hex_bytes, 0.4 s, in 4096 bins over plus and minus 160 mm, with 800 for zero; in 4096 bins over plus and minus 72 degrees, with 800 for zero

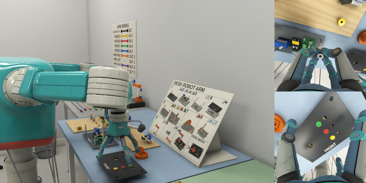R -68 392 867, 0 100 1, -91 1 -42, 126, tips 0 -73 123, 95 0 110, 0 72 124, -96 0 109. L -103 350 1105, -1 100 1, 100 1 -9, 7, tips 0 11 123, 10 0 122, 0 -10 123, -11 0 123. Base. Camera 450, 0 19 98, 100 1 0

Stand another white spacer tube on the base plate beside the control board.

8008008008008008000008008008008008008008008008008008008007FB7FE83C7F37FE800FFF8008008008008008007F37FB8097FC80D809800800800
